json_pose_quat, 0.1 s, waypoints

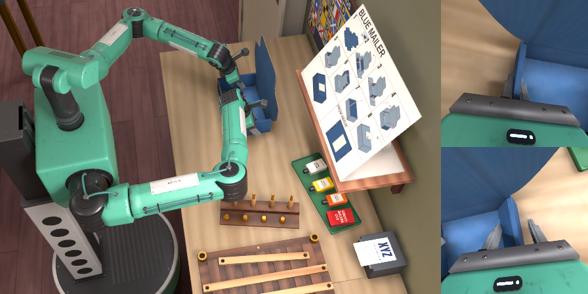R 667 101 900, 46 4 -89, -8 -99 -8, 60. L 675 334 880, 46 -2 -89, -5 -100 -1, 9. Base. Camera 291 -955 2373, 12 55 -82, 97 -23 -1
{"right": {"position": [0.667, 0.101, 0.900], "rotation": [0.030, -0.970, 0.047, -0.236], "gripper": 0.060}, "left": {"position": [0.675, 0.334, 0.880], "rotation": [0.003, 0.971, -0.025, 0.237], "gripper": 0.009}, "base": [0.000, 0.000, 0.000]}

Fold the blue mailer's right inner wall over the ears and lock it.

{"right": {"position": [0.670, 0.093, 0.892], "rotation": [-0.005, -0.967, 0.038, -0.252], "gripper": 0.020}, "left": {"position": [0.675, 0.333, 0.876], "rotation": [0.011, 0.967, -0.024, 0.252], "gripper": 0.000}, "base": [0.000, 0.000, -0.001]}
